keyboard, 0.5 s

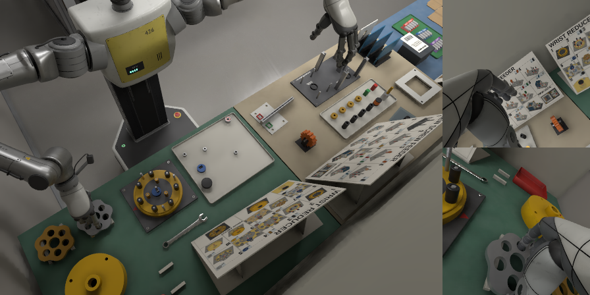R -385 999 269, 0 100 0, 43 0 -90, 56, tips 11 2 134, 16 100 136, 7 47 80, -11 43 71. L 333 619 655, 0 100 0, -60 0 80, 104, tips 9 10 133, 25 -112 135, 7 -113 135, -11 -113 131. Base. Camera 1025, 4 88 46, 100 -4 0

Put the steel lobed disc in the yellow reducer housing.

R> f1 x7 thumb 1 4 0 index 0 -7 0
